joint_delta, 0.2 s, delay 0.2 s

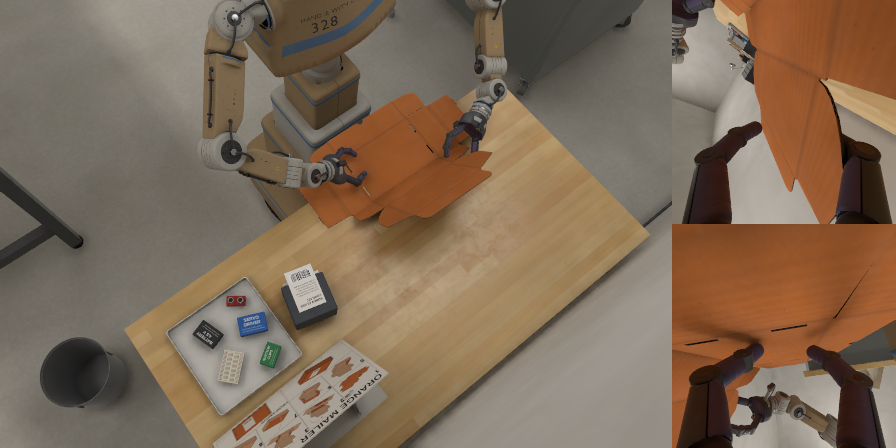R joints 60 42 -111 92 -12 13 -34, 324 -103 23, 3 78 -63, -97 17 16, 48, tips 0 -31 145, 0 34 147. L joints 48 31 -88 60 11 38 6, 512 87 127, 40 -91 -12, 69 38 -61, 51, tips 0 35 146, 0 -33 146. Torso joints 571. Base. Camera 877 -662 1613, -26 23 -94, 61 79 3

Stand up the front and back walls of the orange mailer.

R497495497489491504508507t500493502i500500500 L584537331539573573336496t500496499i500500500 B500500500
